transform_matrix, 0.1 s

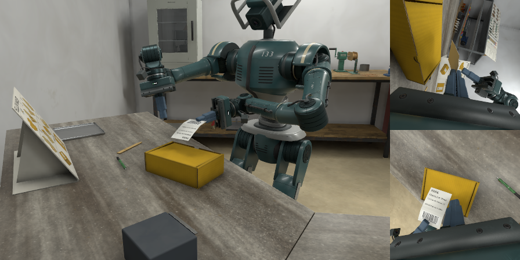R 560 -56 195, 8 33 -94, 57 -79 -23, 0. L 449 9 165, 96 -22 -17, 16 -3 99, 0. Base. Camera 1227 764 466, -67 -68 -30, -70 71 -1
right matrix: 0.815 0.575 0.077 0.560 0.524 -0.786 0.329 -0.056 0.249 -0.228 -0.941 0.195; gripper: 0.000
left matrix: 0.222 0.164 0.961 0.449 0.975 -0.027 -0.221 0.009 -0.010 0.986 -0.166 0.165; gripper: 0.000
base: 0.000 0.000 0.000

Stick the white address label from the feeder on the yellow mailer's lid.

right matrix: 0.815 0.575 0.077 0.562 0.524 -0.786 0.329 -0.050 0.249 -0.228 -0.941 0.189
left matrix: 0.222 0.165 0.961 0.453 0.975 -0.028 -0.221 0.009 -0.010 0.986 -0.167 0.160
